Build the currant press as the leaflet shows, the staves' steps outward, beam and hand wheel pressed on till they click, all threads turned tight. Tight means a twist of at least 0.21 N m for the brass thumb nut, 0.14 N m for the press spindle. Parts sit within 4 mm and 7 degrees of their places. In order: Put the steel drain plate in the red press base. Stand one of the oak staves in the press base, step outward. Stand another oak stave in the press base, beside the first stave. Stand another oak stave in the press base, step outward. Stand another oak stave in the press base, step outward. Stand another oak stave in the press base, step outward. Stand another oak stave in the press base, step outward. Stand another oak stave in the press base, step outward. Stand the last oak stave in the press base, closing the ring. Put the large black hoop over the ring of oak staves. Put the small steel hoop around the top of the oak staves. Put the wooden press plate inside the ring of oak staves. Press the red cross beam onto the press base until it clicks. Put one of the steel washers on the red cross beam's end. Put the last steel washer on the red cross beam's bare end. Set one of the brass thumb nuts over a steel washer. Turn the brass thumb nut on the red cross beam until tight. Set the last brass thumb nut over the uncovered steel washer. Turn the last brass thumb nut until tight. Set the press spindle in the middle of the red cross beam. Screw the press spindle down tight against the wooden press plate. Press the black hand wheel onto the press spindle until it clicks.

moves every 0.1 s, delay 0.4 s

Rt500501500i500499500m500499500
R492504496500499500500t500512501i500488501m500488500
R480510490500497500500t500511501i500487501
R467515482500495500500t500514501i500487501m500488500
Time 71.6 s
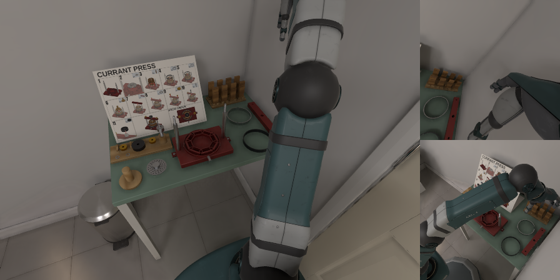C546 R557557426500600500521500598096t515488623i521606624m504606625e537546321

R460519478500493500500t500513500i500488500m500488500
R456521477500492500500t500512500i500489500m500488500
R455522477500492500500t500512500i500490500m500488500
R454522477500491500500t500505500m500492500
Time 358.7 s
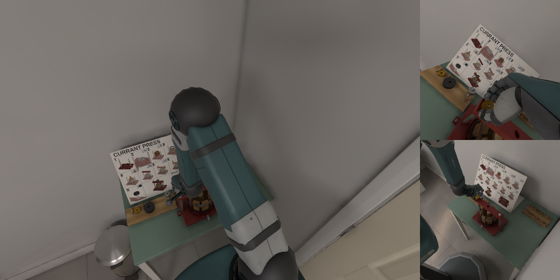C546 R464702362496600498451499587030t516526624i524568625m506574625e491562329

R500500500t500505500i500494500m500493500
R500501500500500500500t500502499i500497499m500500499
Rt501514496i499493498m499495497
Rt502526491i498488496m499489495
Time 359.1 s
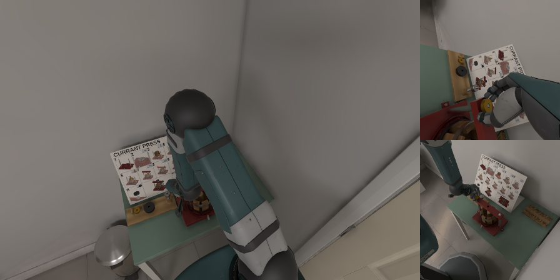C546 R464702362516596523417500556029t515525624i524568626m507570625e488563327

Rt503534487i497484494m499485494
R501500501498503501500
R502500503491515507500i498485495m500485494
R502500504484529514500t503529489i498487496m500486495
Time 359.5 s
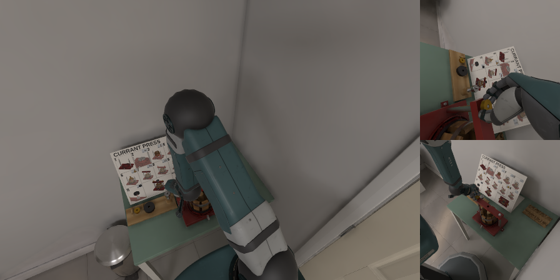C546 R464702362516596524416500555022t515527625i524563626m506565625e488563327

R503499504483536519500t505530488m499485494
R505500503485537521500t508532487i497488495m499483493
R506500502488537523500t511532487
R506501501490535524500t514531487i498489496m499480492
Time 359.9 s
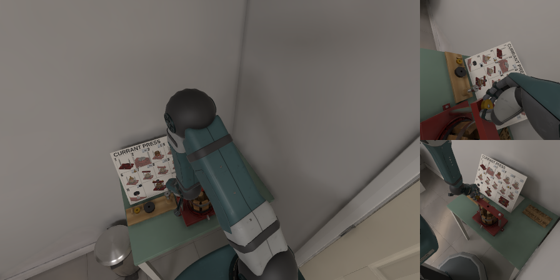C546 R464702362512598514425499566019t513529624i524561625m507565625e489562327

R505501501494523516500
Rt520529489m497477491
hold
Rt522529488i496489495m497478491
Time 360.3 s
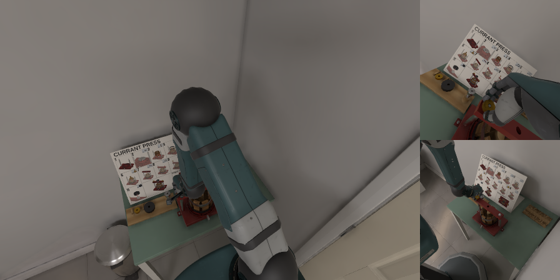C546 R464702362482598495468499595017t505531623i524559625m508568626e491563329

Rt523530488m498477490
Rt524530488
Rt518523492i497491496m498482493
R503501502t507508499i499497499m499494498
Rt499499500i500501500m500501500
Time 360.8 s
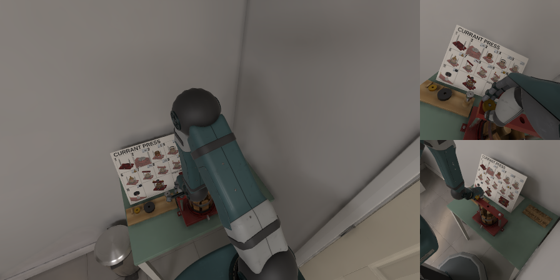C546 R464701362472596495481500598016t503532622i525558625m507569626e491564331

R504501502t500497500i500503500m500503500
R504501502t501496500i500505500m500505501
R504501502t507488501i500514500m500512500
R502501501500501500500t510489501i500515499m499513500
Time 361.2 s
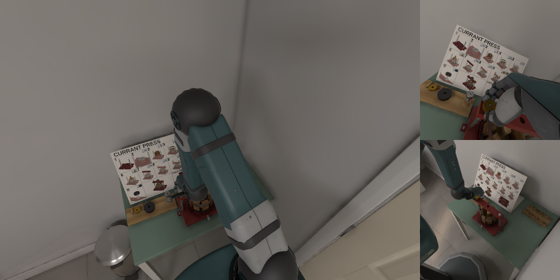C546 R464701362472596495481500598018t503531623i525559625m507569626e491564331

Rt509493501i498512499m499504499
Ri498503500m500496500
Rt503501501i499498501m500494500
Rm500496500
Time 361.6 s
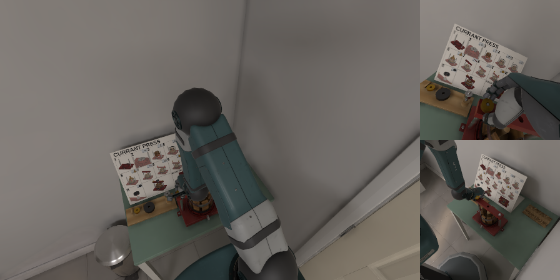C546 R465702362472596495482500598035t506523623i525569625m507577626e492564331

R499499500
R493494500500498500500m500499500
R485490500500495499500t501499500i500501500m500501500
R472501500501492499500m500501500
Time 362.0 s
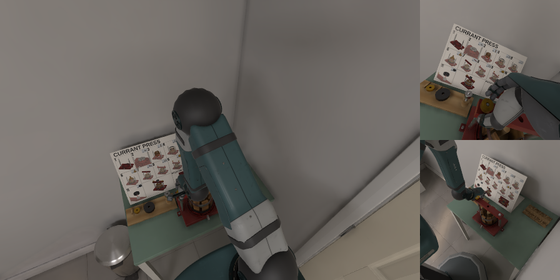C546 R465702362472596495482500598042t514519624i524575625m507576625e492565331

R461518499501490499500
R456529499500489498500
R456532499500490498500
R457532498501490499500
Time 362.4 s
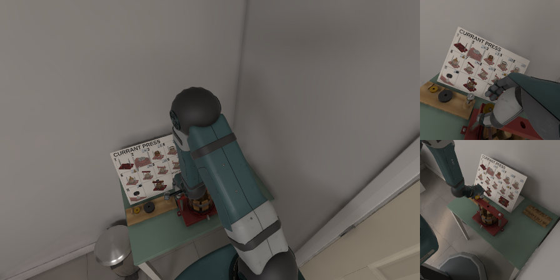C546 R460699362473596494478500598041t515519625i524575626m506575625e491563329

R457532497501491499500
R457532498501491499500
R457532498501491499500
R457532498501492499500
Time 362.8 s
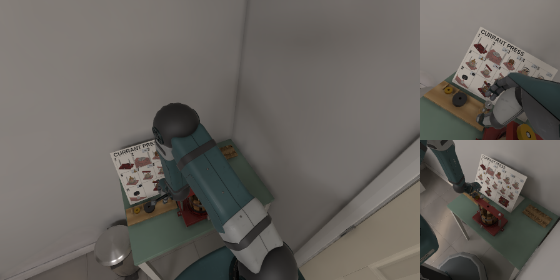C546 R443712362477597490463500593042t515518625i524575626m506576625e480573330

R459531498501492499500
R464528498501493499500
R471522499501495500500
R483512499
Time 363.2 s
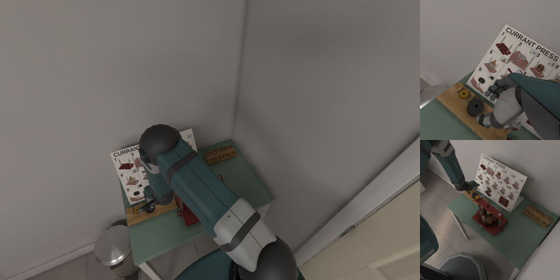C546 R425725361480597489451500587042t515518625i524575626m506576625e469587329

hold
R500499500500500500500
hold
hold
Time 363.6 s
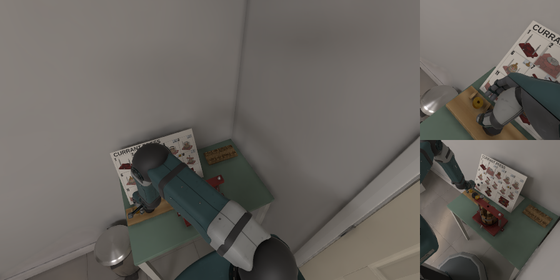C546 R411736361482598488444500583042t515518625i524575626m506576625e462601327

hold
hold
R492504503
R486509505500499500500
R488516504
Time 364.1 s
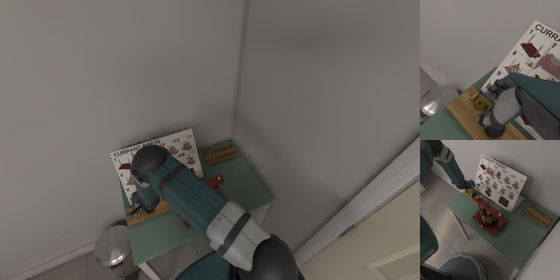C546 R411736361482598488444500583042t515518625i524575626m506576625e462602327

R494519502
R499517500
R501513500
R500507500
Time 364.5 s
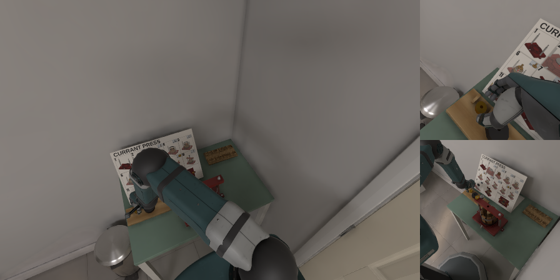C546 R407739362482598487443500582042t515518625i524575626m506576625e461605327

hold
hold
R501500500t500506500i500493500m500494500
Rt500512500i500487500m500488500
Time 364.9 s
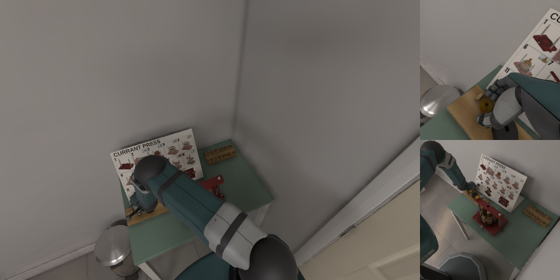C546 R406745362482598487443500582042t515518625i524575626m506576625e460612327

Rt500512500i500487500m500488500
Rt500511500i500493500m500489500
Rt500499500i500498499m500498500
Rt501506498i499495498m500498499
Rt501513496i498492498m500496498
